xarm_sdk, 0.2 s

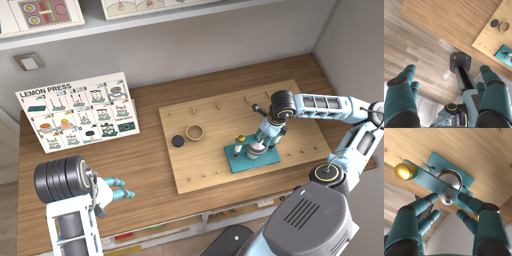R 315 -306 1092, 0 0 -100, 4 -100 0, 34, tips 19 -25 131, 19 25 131, -19 25 131, -19 -24 131. L 412 261 1386, 0 0 -100, 0 -100 0, 112, tips 19 66 131, 19 -66 131, -19 -66 131, -19 66 131. Base. Camera 173 210 2047, 33 -32 -89, -69 -72 0
right.set_servo_cartesian([314.8, -306.3, 1092.3, 179.9, 0.1, 2.4])
right.set_gripper_position(260)
right.move_thumb(19.0, -25.0, 131.0)
right.move_index(18.6, 25.4, 131.3)
right.move_middle(-18.6, 25.1, 131.1)
right.move_ring(-18.6, -24.4, 130.8)
left.set_servo_cartesian([411.6, 260.8, 1386.0, 180.0, 0.1, 0.0])
left.set_gripper_position(850)
left.move_thumb(18.6, 66.1, 131.1)
left.move_index(18.6, -66.1, 131.0)
left.move_middle(-18.6, -66.1, 131.0)
left.move_ring(-18.6, 66.1, 131.0)
base.move(0.0, 0.0, 0.0)

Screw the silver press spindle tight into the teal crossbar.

right.set_servo_cartesian([319.7, -318.7, 1092.8, 180.0, 0.1, 43.4])
right.move_thumb(19.0, -24.8, 131.0)
right.move_index(18.6, 26.1, 131.2)
right.move_middle(-18.6, 24.7, 131.3)
right.move_ring(-18.6, -24.7, 130.9)
left.set_servo_cartesian([411.9, 260.6, 1386.0, 180.0, 0.1, 0.0])
